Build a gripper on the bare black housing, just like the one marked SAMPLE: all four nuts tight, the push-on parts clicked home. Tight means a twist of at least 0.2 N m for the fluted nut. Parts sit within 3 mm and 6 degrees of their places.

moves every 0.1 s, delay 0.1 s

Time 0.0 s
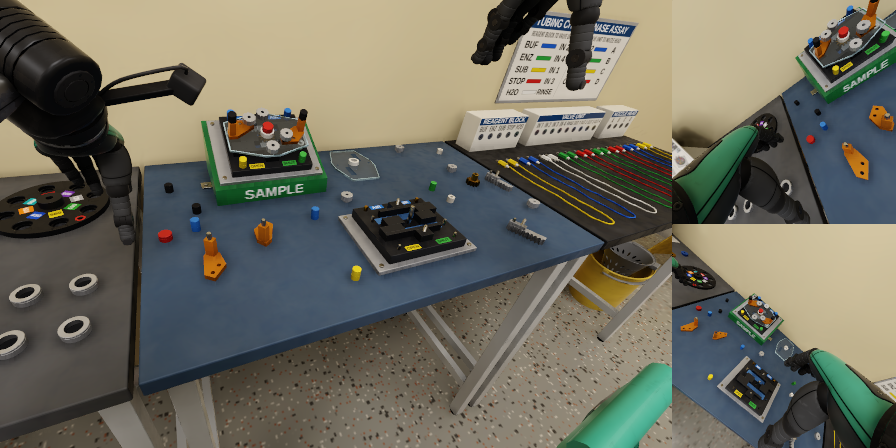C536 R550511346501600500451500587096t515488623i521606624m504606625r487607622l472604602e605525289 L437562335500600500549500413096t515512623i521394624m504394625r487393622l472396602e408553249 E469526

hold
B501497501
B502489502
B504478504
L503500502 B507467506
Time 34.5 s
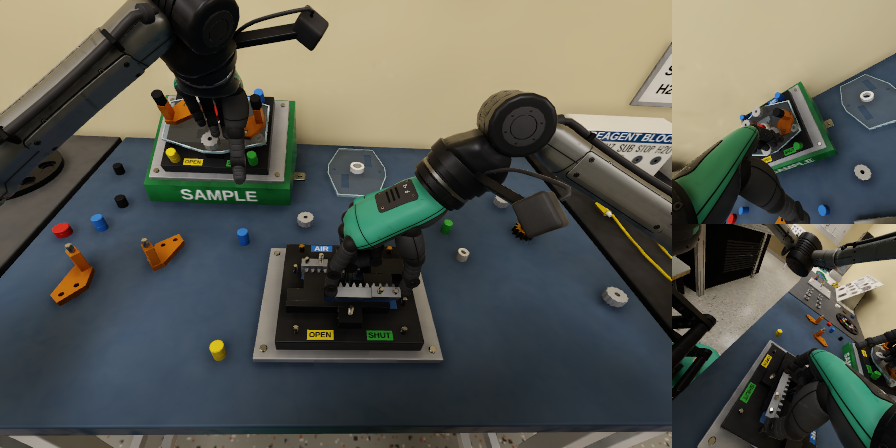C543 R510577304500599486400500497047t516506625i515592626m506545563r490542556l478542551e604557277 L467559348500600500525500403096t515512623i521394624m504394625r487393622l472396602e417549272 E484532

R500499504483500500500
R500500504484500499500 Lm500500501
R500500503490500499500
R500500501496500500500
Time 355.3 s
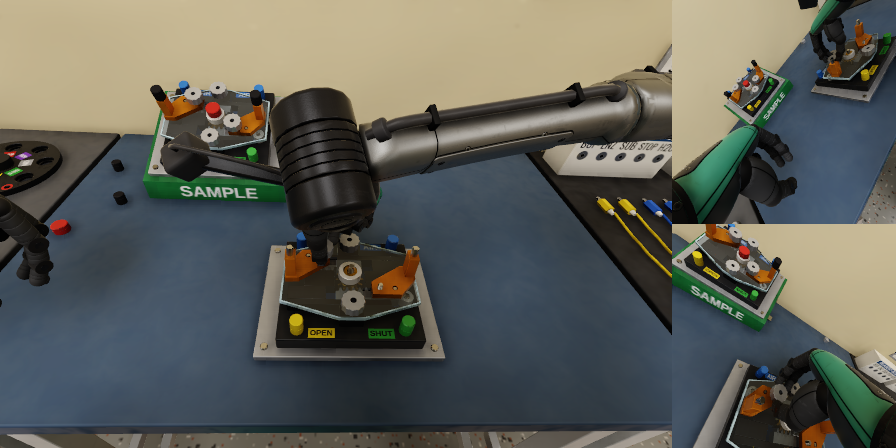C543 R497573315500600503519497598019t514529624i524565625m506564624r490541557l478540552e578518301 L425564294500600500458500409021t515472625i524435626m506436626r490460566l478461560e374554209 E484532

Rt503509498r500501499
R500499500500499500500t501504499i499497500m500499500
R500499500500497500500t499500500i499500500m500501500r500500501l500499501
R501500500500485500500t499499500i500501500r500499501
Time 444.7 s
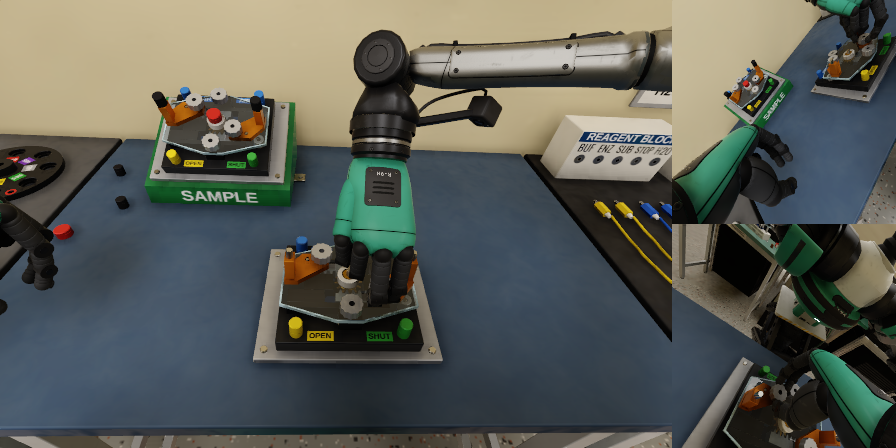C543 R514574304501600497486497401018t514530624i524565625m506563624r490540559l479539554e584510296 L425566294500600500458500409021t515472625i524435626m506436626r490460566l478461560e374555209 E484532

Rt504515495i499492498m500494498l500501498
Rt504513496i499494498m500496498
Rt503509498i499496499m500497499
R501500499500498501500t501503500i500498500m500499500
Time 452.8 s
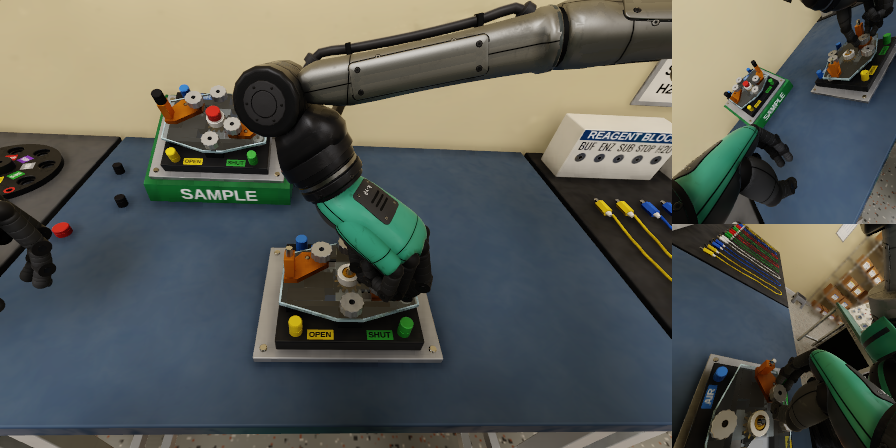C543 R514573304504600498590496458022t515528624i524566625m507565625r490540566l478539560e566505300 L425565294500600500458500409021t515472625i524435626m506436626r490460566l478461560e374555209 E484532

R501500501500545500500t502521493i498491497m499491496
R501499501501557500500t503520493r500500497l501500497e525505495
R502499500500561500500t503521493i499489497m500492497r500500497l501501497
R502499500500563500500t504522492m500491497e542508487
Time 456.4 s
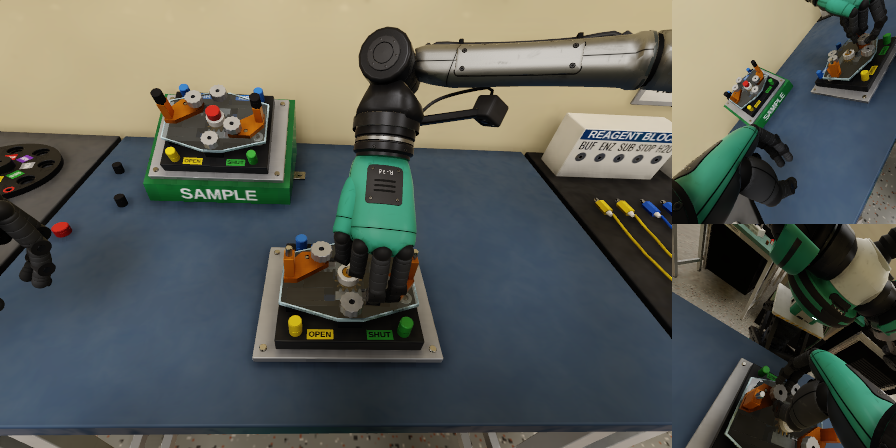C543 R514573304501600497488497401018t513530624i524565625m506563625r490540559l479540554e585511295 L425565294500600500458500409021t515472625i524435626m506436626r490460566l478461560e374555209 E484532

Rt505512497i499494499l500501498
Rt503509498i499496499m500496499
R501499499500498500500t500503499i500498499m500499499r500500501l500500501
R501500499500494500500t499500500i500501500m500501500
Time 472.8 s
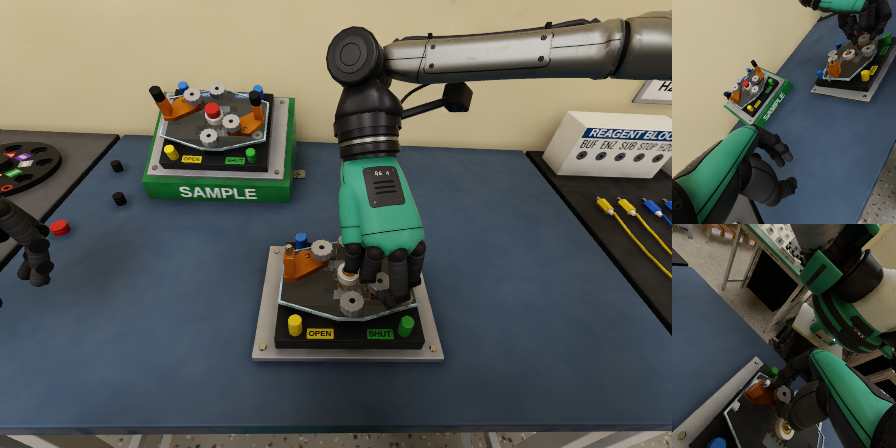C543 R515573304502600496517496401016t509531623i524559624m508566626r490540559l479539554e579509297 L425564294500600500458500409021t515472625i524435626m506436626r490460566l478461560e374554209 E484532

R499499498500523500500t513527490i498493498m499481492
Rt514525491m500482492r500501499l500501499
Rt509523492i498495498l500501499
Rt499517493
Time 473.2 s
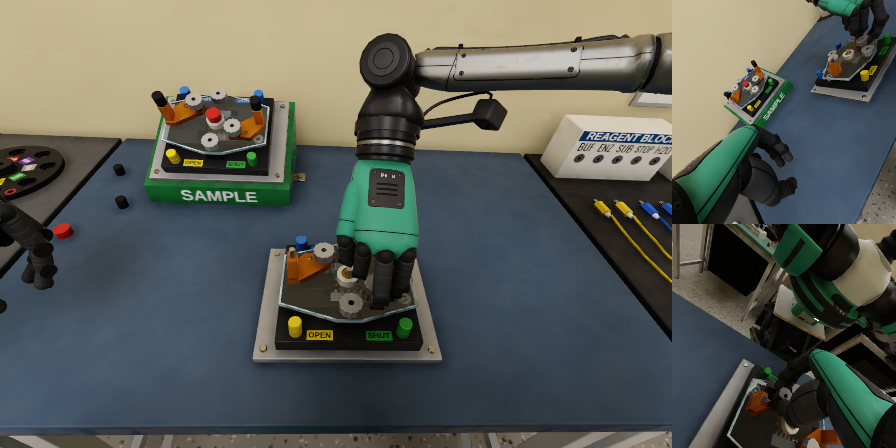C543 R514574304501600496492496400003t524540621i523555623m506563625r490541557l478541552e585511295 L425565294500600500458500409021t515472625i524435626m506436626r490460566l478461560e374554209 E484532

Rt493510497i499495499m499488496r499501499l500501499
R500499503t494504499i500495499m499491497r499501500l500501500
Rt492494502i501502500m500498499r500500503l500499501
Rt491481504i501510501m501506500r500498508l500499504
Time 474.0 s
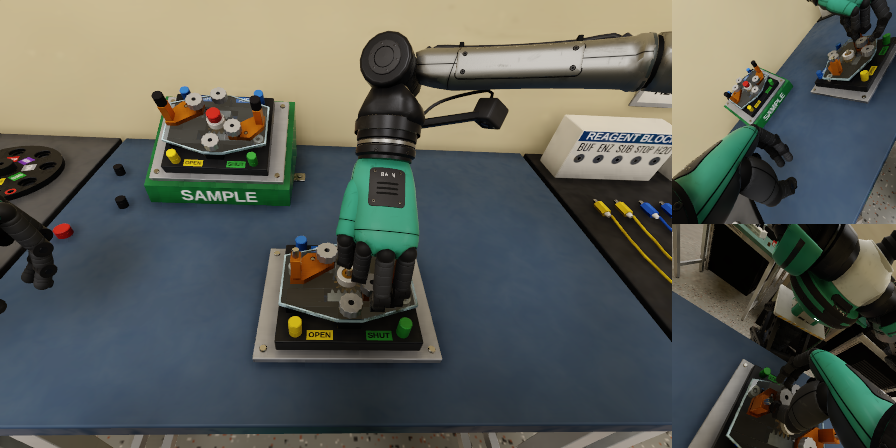C543 R514574304501600496492497400031t515524624i524570625m506570625r490540564l479540556e585510295 L425565294500600500458500409021t515472625i524435626m506436626r490460566l478461560e374554209 E484532

Rt501502500
Rl500500502
R501500499
R501500499t501502500
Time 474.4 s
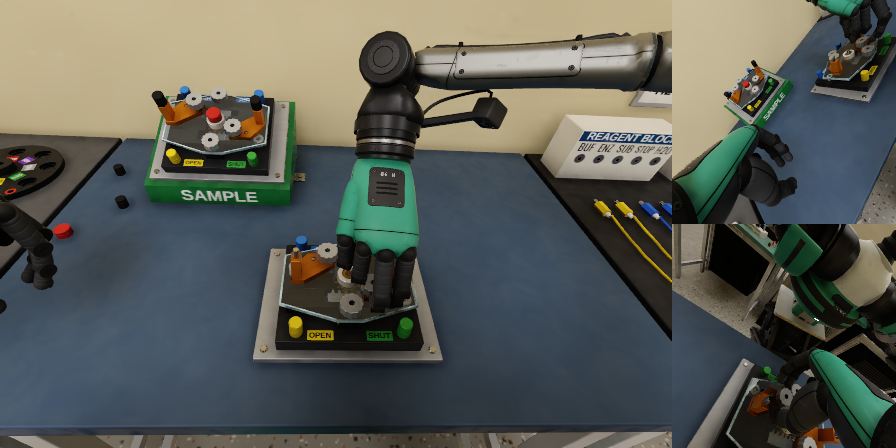C543 R514574304501600497492497400033t515522624i524570625m507571625r490540566l478540558e585510295 L425565294500600500458500409021t515472625i524435626m506436626r490460566l478461560e374554209 E484532

Rl501499501
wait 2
R500499500500499501500t500503499i499499500m500499500
R500500500500495501500t500507499i499497500m500497500r500501498l500500499
R500500500500482500500t500502500i500499500m500499500r500501500l501500500e486497506
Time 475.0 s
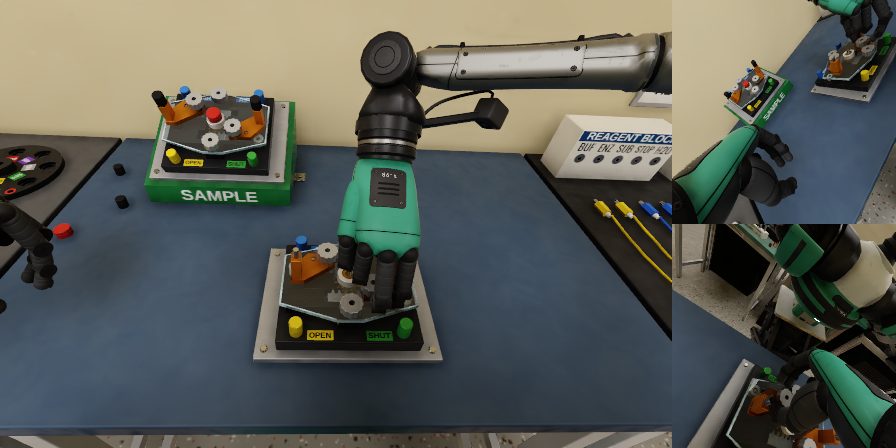C543 R515574304500600497493497400030t515525624i524570625m507570625r490540566l479539559e585511295 L425565294500600500458500409021t515472625i524435626m506436626r490460566l478461560e374554209 E484532

R500500500500467500500t500498500l500500501
R499500500500452500500r500500501l500500501e468495512
R499500500500443500500e465494511
R499499500500438499500
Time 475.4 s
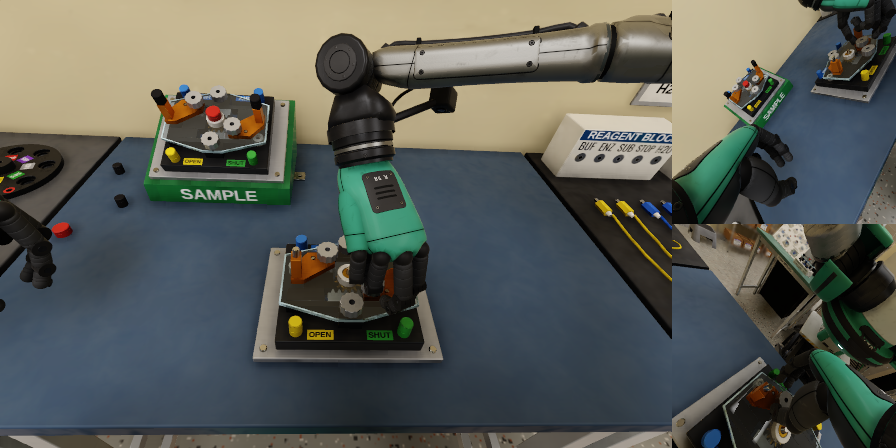C543 R515574304501600497544496410029t515525624i524569625m507569625r490541566l479539560e577509298 L425565294500600500458500409021t515472625i524435626m506436626r490460566l478461560e374554209 E484532

R499499499500441499500e477492504
R500499499500461499500
Rt498501500
R500500499501497500500
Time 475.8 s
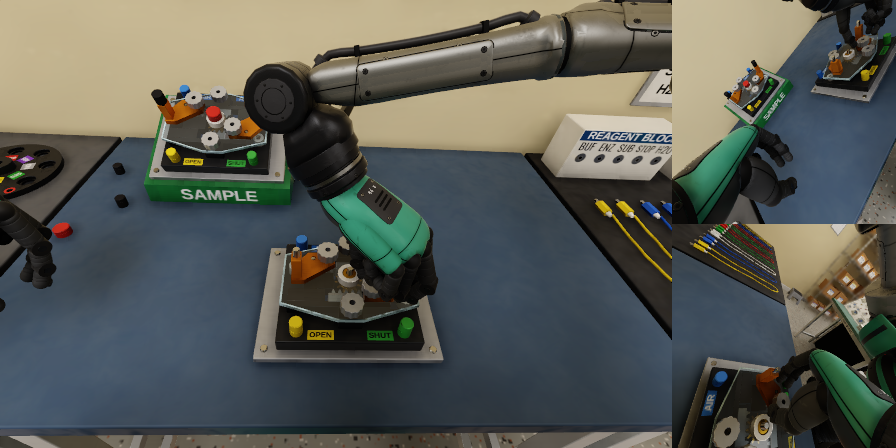C543 R515574304504600498590496456032t518522624i524569625m507569625r490540566l479539560e568507301 L425565294500600500458500409021t515472625i524435626m506436626r490460566l478461560e374554209 E484532

Rt496503500
Rt495503500
Rt496501500i500498500m500498500
Rt497500500i500496500m500495500
Ri500496500
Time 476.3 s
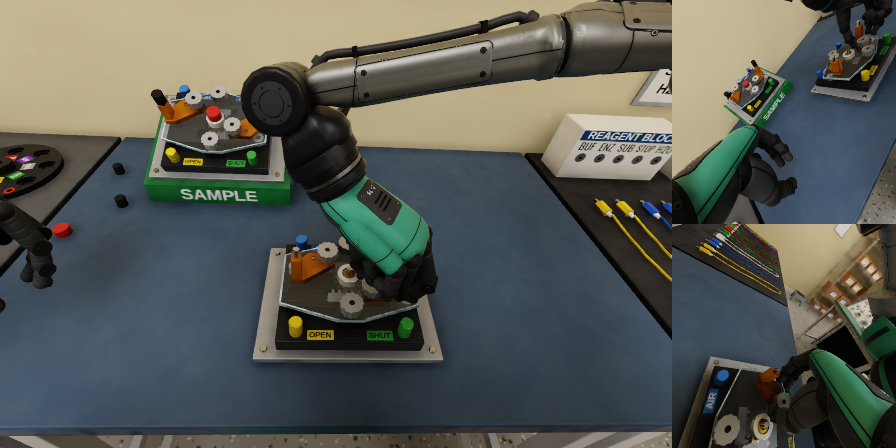C543 R514574304504600499590496457031t517523625i524569625m507569625r490540566l479539560e567507301 L425565294500600500458500409021t515472625i524435626m506436626r490460566l478461560e374554209 E484532

R500500498500501500500i500496500m500495500
R500500498500502500500i500496500m500495500
R500499499500503500500i500496500
R501499499500505500500t499509498i499499499m500499499r500500499l500500499
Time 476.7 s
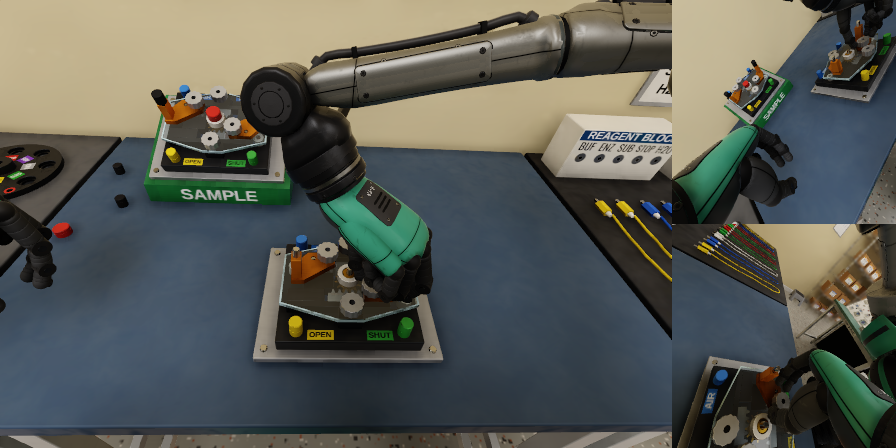C543 R514574304504600499590496456027t516521625i524564625m507563625r490540566l479539560e567507301 L425565294500600500458500409021t515472625i524435626m506436626r490460566l478461560e374554209 E484532

R501500500500514500500t501523494i499493497m499494496r500500497l500500498
R501500500500523500500t503538486i498487494m499487493l501500497
R502499499499527500500t505545479i497483493m499483491r500500497e510502498
R502499498499528500500t502539481i498488495m499482490r500500497l501501497
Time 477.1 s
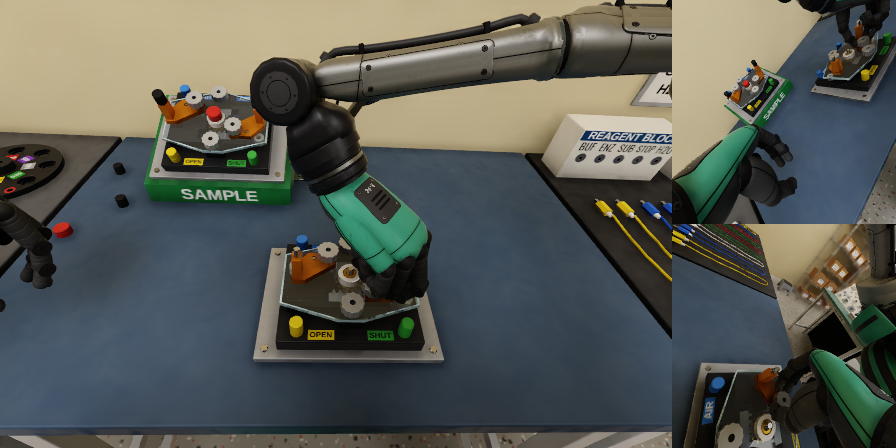C543 R514574304504600499580496440014t518528624i523555622m506560624r490540564l479539558e569508301 L425565294500600500458500409021t515472625i524435626m506436626r490460566l478461560e374554209 E484532

R500499497500529500500t499531484i499491497m498481491r500500497
R498498500501529501500t499519490i499486495m498487494r500500497l500500498e514501496
R497499501500529501500t500512494i498484494m498489496r500500497l500500498
R498499502500527501500t495482508i500503502m498509505r500500505l500499504
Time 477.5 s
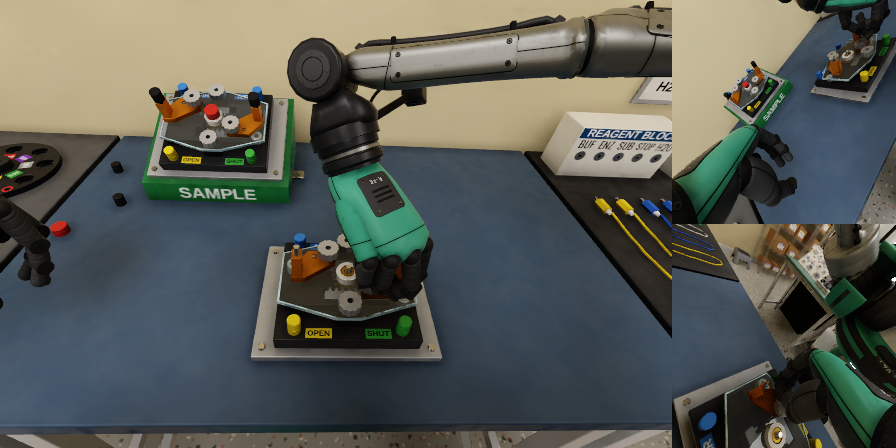C543 R515573303503600497551496414000t520551616i524557624m509552621r490540561l479540555e573508300 L425564294500600500458500409021t515472625i524435626m506436626r490460566l478461560e373554209 E484532

R498500502500518500500m497510504l500499505
Rm498510503
Rt495485505m498504501r500500502
R499500500500500500500t493484505m500499500
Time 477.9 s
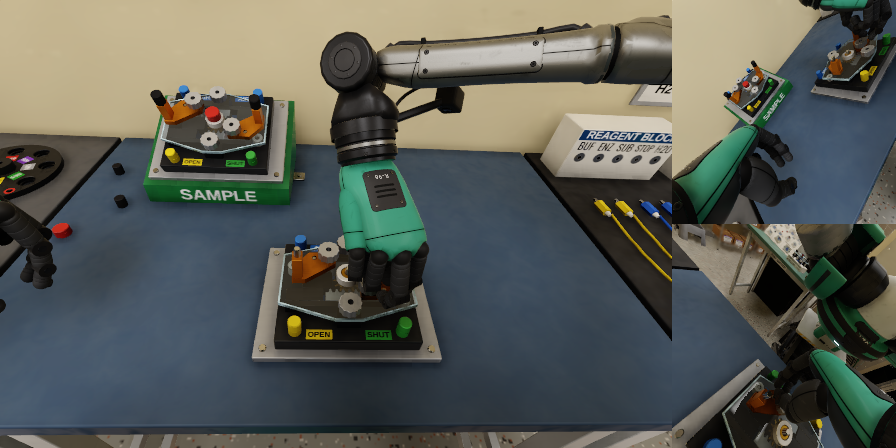C543 R515573304502600496528496404001t520544621i524559626m506562626r490540565l479539559e578510298 L425565294500600500458500409021t515472625i524435626m506436626r490460566l478461560e373554209 E484532

Rt492486503m500497499
Rt491486502m501497499
Rt492491501
Rt495497500
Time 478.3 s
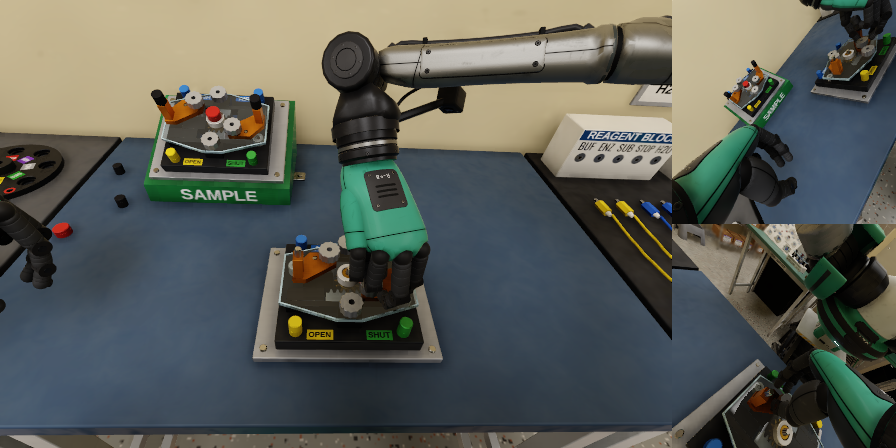C543 R515573303502600496528496404017t514528626i524560626m506561626r490540566l479539559e578510298 L425565294500600500458500409021t515472625i524435626m506436626r490460566l478461560e374554209 E484532

Rt498501500i500501500m500500499
Rt500497499i500507500m500506500
R500499500500499500500t501493498i500510500m500511499
Rt502493498m500509500
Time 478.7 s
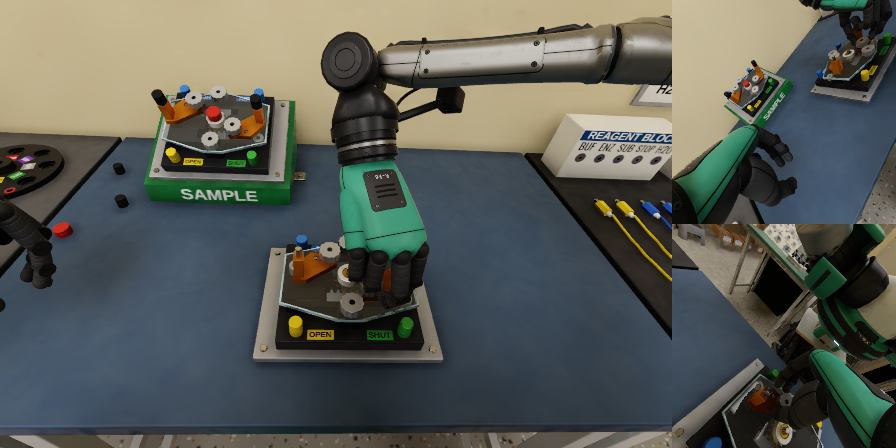C543 R515573304502600496528496404023t511524626i524562626m506562625r490540566l479539559e578510298 L425565294500600500458500409021t515472625i524435626m506436626r490460566l478461560e374554209 E484532

Rt503500499m500504500
Rt503504500
hold
hold
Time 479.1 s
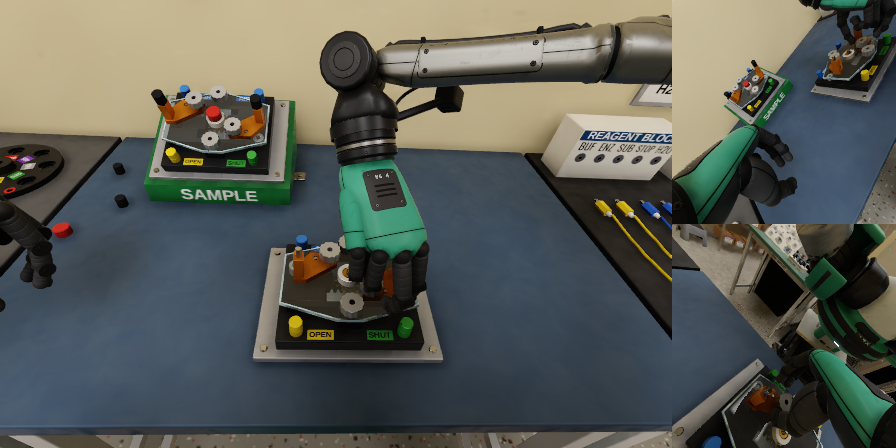C543 R515573304502600496529496404034t514521624i524570626m507571625r490540566l479539559e578510298 L425565294500600500458500409021t515472625i524435626m506436626r490460566l478461560e374554209 E484532

hold
R500500500
R499500501
hold
R500500500
hold
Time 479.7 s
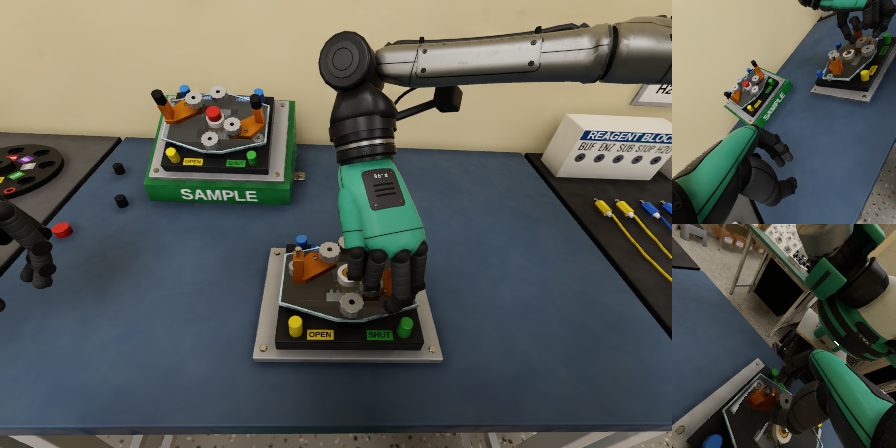C543 R515573304502600496529496404032t514523624i524570626m507571625r490540566l479539559e578510298 L425565294500600500458500409021t515472625i524435626m506436626r490460566l478461560e374554209 E484532

hold
R498500501t501504500i500495500m500496500
R497501501501500501500t501505500i500494500m500495500
R497501501m500495500
Rt500504500m500497500
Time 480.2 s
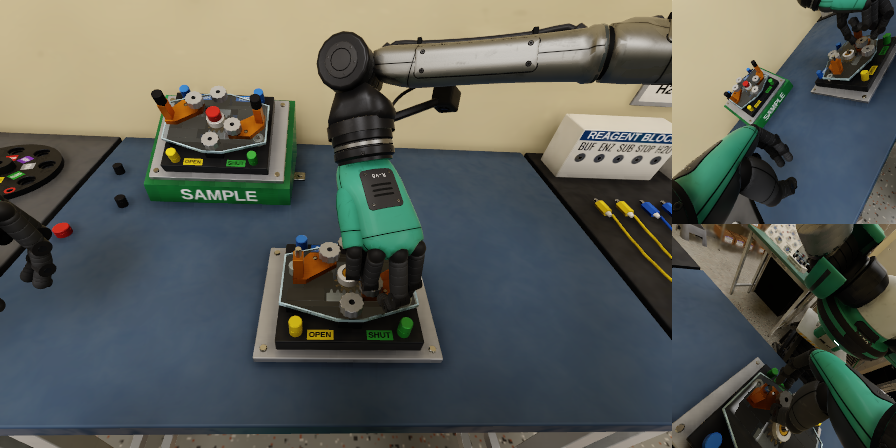C543 R514574304502600497529496404025t515526624i524566626m507567625r490540566l479539559e577510299 L425565294500600500458500409021t515472625i524435626m506436626r490460566l478461560e374554209 E484532

Rt500504499i500497499m500498499
Rt501509497i499494498m500495498r500501498l500501498
Rt501513497i499492498m499494498r500500497l501500497
Rt500506499i499497500m499496499l501501497
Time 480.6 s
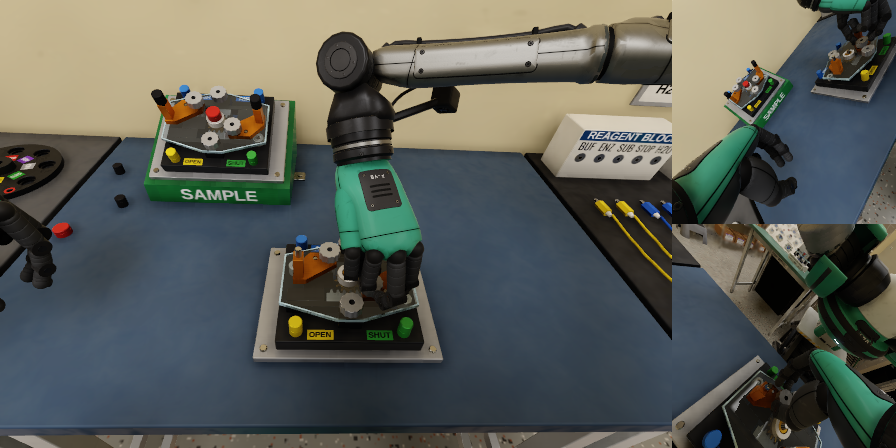C543 R514574304502600497529497404018t516530624i524561625m507565625r490540565l478539559e577510299 L425565294500600500458500409021t515472625i524435626m506436626r490460566l478461560e374554209 E484532

Rt500505499i500499500m500495498r500500497l501501498
R499500499m500495498r500500497l501501498
R498500499t499503499m500495499r500500497l500500498
Rt499502500i500501501m500496500r500500497l500500498
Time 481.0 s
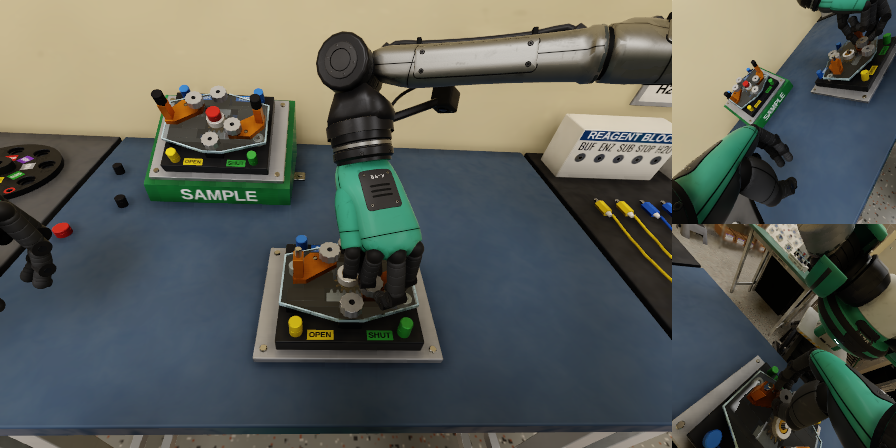C543 R514574304502600497529497404015t516531624i523557624m506565625r490540561l479540555e577510299 L425565294500600500458500409021t515472625i524435626m506436626r490460566l478461560e374554209 E484532

Rt499501500r499501498
Rm500497499r499502500
Ri500501500r500501501l500500501
Rt499501500m500498499
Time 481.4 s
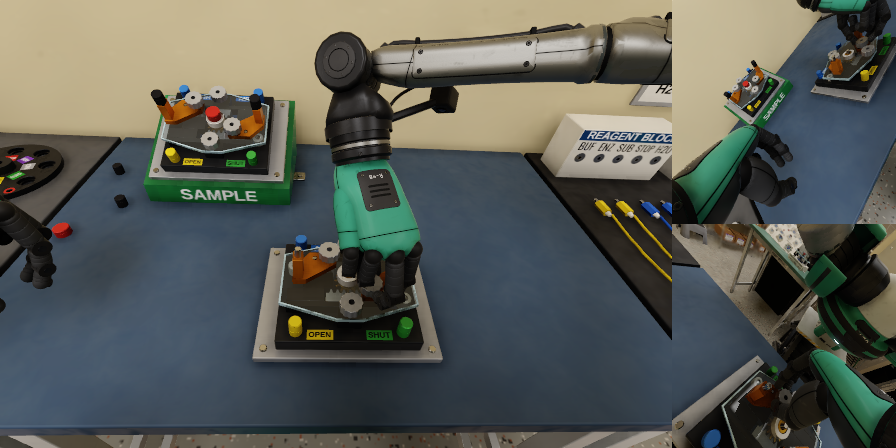C543 R513574304502600497529497404016t516530624i523559625m507565626r490541559l479540553e577510299 L425565294500600500458500409021t515472625i524435626m506436626r490460566l478461560e374554209 E484532

R499500500500499500500m500499500r500499500l501500500
Rt500499500m500501500r500499499l500500499
R499500500500499500500t500499500i500501500
Rt500498500i500502500m500502500
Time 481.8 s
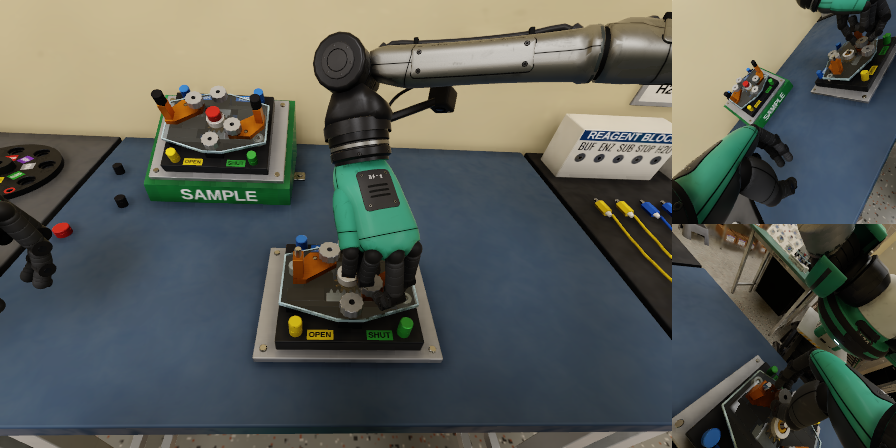C543 R513574304502600497530497405018t516529624i523559625m507566626r490541559l479540554e577510299 L425565294500600500458500409021t515472625i524435626m506436626r490460566l478461560e374554209 E484532

Rt500497500i500503500m500502500
Rt500494500i500507500m500505500r500500501l501500501
Rt499496500i500508501m500504500r500500502l500500502
hold
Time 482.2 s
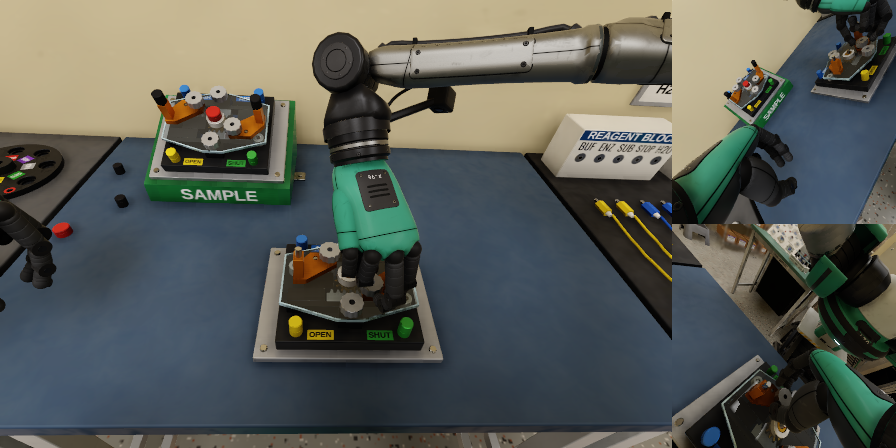C543 R513574304502600497530497405027t516524624i523565625m507570626r490540560l479540554e576510299 L425565294500600500458500409021t515472625i524435626m506436626r490460566l478461560e374554209 E484532

Ri501504500m499500499r500500502l500500502
R498498499500499500500r500500502
R496497499500497500500r500500502l500500502
R494498499500496500500r500500502
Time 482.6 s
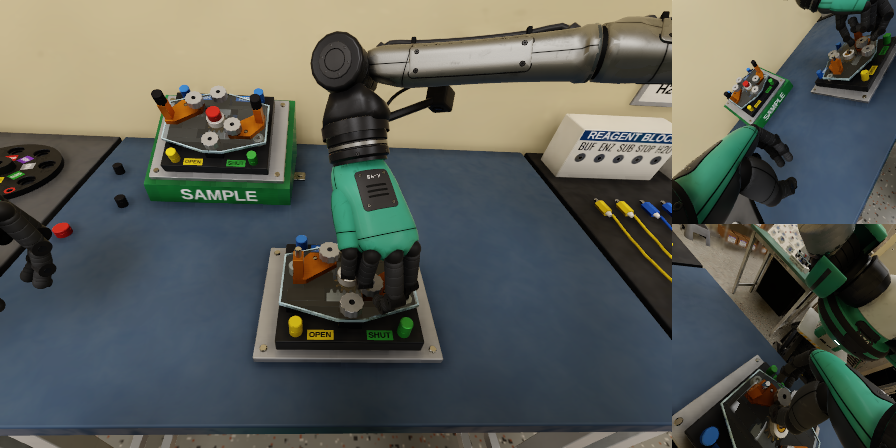C543 R513574304502600497531497405032t515523624i524570625m506570625r490540562l478540556e576510299 L425565294500600500458500409021t515472625i524435626m506436626r490460566l478461560e374554209 E484532

R495500500500496500500r500500502l500500502
R497500500r500500502
Rr500500502
Rl501500501
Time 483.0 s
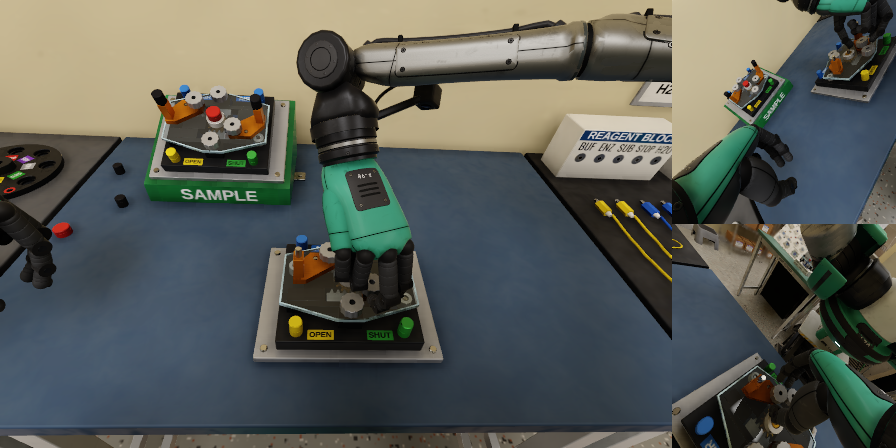C543 R511573304502600497535496406032t515523624i524570625m506570625r490540565l478540558e574510300 L425565294500600500458500409021t515472625i524435626m506436626r490460566l478461560e374554209 E484532

hold
Rt500501500l501499501
Rt500505500i500496500m500496500l500499501
R500500500
Rt499505500i500496500m500496500
Rt500501500i499500500m501500500
Rt500505499i499497500m500498500r500500499l500500499
